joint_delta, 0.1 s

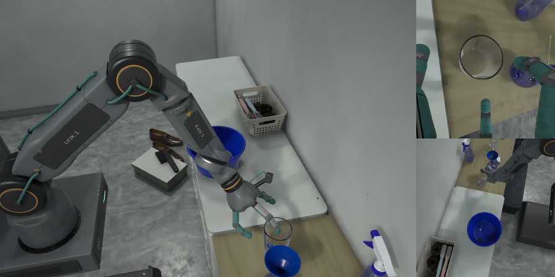R joints -3 46 112 -117 28 -136, 642 -69 811, 49 -36 -80, -54 -84 5, 117, tips 0 -91 143, 47 27 147, -47 27 147. Torso joints 480. Camera 439 -604 1578, 9 78 -62, 98 -16 -6

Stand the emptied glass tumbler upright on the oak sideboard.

R480431540592500421499t500499500i500500500m500500500
